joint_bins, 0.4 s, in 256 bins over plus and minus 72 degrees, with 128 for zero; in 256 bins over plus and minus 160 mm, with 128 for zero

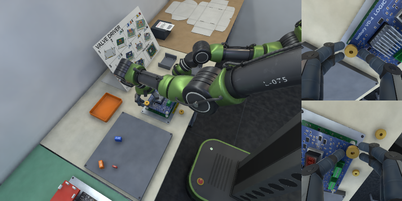R joints -20 -8 98 6 -50 170, 456 -74 50, 0 0 -100, -89 -46 0, 26, tips 0 -22 145, 12 21 146, -12 21 146. L joints -11 31 46 26 -108 41, 563 85 51, 0 0 -100, -87 -49 0, 26, tips 0 22 146, 12 -21 146, -12 -21 147. Torso joints 816. Base. Camera 283 507 766, 30 -50 -81, -88 -46 -5

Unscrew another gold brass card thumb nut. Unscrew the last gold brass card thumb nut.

129 128 128 135 127 118 31 128 135 126 128 123 127 128 123 127 128 127 129 130 130 133 26 128 123 128 128 133 128 128 134 128 128 128 128 128
